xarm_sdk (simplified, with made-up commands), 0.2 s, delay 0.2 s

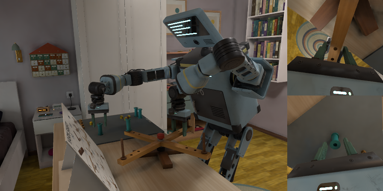R 670 -258 68, 0 -2 -100, 89 -45 1, 52. L 384 84 60, -2 4 -100, 21 -98 -5, 52. Base. Camera 1079 838 482, -53 -82 -22, -84 55 -3
right.set_servo_cartesian([670.4, -258.2, 68.4, 179.7, 1.1, 63.0])
right.set_gripper_position(401)
left.set_servo_cartesian([383.7, 83.6, 60.2, -177.3, 0.3, 12.3])
left.set_gripper_position(399)
base.move(0.0, 0.0, 0.0)

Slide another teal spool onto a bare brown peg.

right.set_servo_cartesian([670.5, -257.6, 68.9, 179.7, 1.0, 63.0])
right.set_gripper_position(177)
left.set_servo_cartesian([383.7, 83.6, 60.5, -177.3, 0.3, 12.3])
left.set_gripper_position(175)
